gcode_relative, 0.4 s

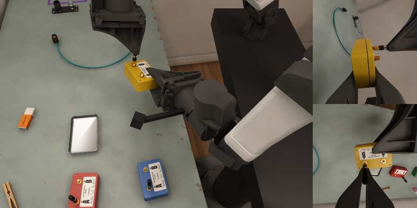R 414 -100 187, 14 23 -96, -25 95 19, 7. L 386 -71 128, 43 -89 -14, -14 -22 97, 27. Camera 381 296 559, -2 -56 -83, -100 2 1

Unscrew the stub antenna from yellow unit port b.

T1 G91 G1 X-2.2 Y-3.2 Z-1.6 A-11.5 B-7.6 C49.3 S0.0
T2 G91 G1 X-2.2 Y-1.6 Z-1.5 A0.4 B0.0 C-0.9 S17.5
